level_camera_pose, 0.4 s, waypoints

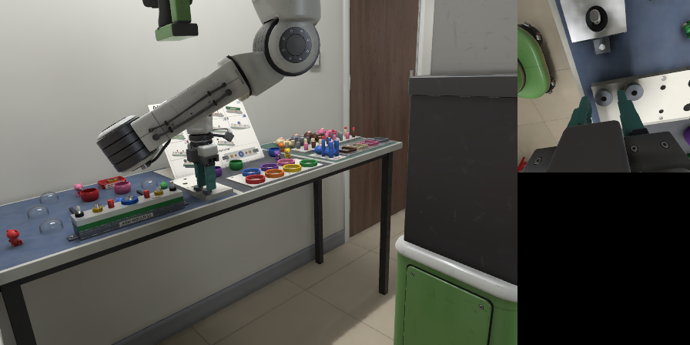R -179 324 1047, 0 100 0, -63 0 77, 43. Base. Camera 1171, -2 27 96, 100 7 0
R455581512500600500437500577043 B500500500

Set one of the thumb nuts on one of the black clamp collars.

R455585512500600500437500577043
